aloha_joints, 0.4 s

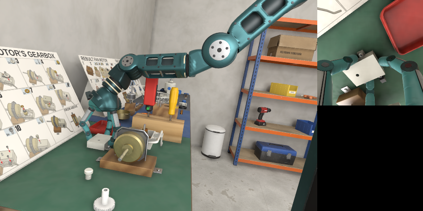R joints 11 33 48 30 -51 131, 602 -53 823, 0 2 -100, -90 -43 0, 53, tips 0 -38 152, 25 14 151, -34 19 152. Torso joints 762. Camera 408 562 1077, 5 -98 -20, -99 -7 13
[0.188, 0.576, 0.837, 0.529, -0.897, 2.284, 0.36, 0.000, -0.038, 0.152, 0.025, 0.014, 0.151, -0.034, 0.019, 0.152, 0.762]

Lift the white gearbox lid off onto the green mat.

[0.189, 0.576, 0.837, 0.531, -0.900, 2.284, 0.44, 0.000, -0.044, 0.152, 0.032, 0.019, 0.151, -0.039, 0.023, 0.152, 0.762]
